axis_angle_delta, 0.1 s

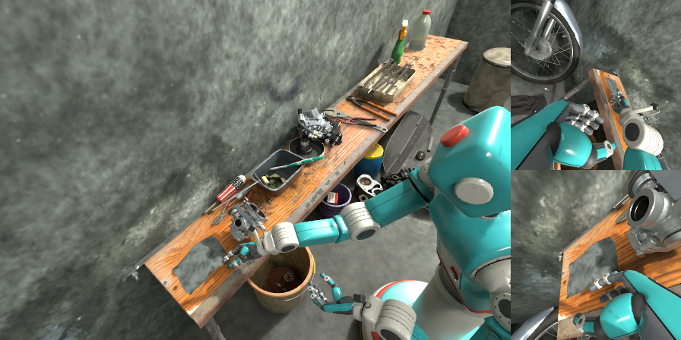R 627 -58 611, 80 60 -10, 41 -66 -63, 51, tips 10 12 82, 14 50 83, -2 96 72, -8 50 80, -18 52 72. L 418 37 678, 39 -92 0, -76 -32 57, 21, tips 10 -16 82, 14 -47 83, 3 -47 83, -8 -47 80, -18 -49 72. Camera 509 319 1314, 4 -71 -70, -100 3 -9

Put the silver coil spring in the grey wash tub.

right position: -1.1 0.6 -0.1; rotation: 0.94 0.34 0.07 0.4; gripper: 4.9; thumb: 0.0 0.0 0.0; index: 0.0 0.0 0.0; middle: -0.1 -0.2 0.2; ring: 0.0 0.0 0.0; little: 0.1 0.1 0.0
left position: 0.0 0.0 0.0; rotation: -0.93 0.35 0.04 0.1; gripper: 2.2; thumb: 0.0 0.0 0.0; index: 0.0 0.0 0.0; middle: 0.0 0.1 0.0; ring: 0.0 0.0 0.0; little: 0.0 0.1 0.0
